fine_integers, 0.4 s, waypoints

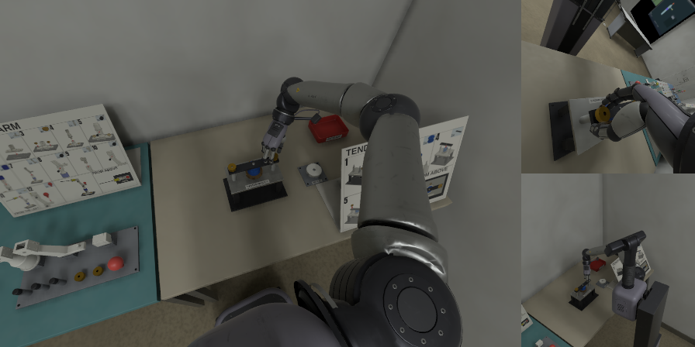R 492 -245 168, -1 0 -100, -51 86 0, 38, tips 13 14 104, 19 64 106, 5 65 105, -8 34 55. Base. Head -24 57. Camera 115 -31 742, 49 -22 -84, -41 -91 0
49175,-24539,16847,8224,-30251,37,3823,1281,1363,10401,1943,6428,10572,522,6464,10507,-836,3376,5508,0,0,0,-4189,10017

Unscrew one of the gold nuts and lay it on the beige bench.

49155,-24480,17010,-4841,-31033,-84,3800,1299,1385,10400,1940,6422,10575,458,6427,10534,-838,3385,5460,-13,-6,0,-4186,9993
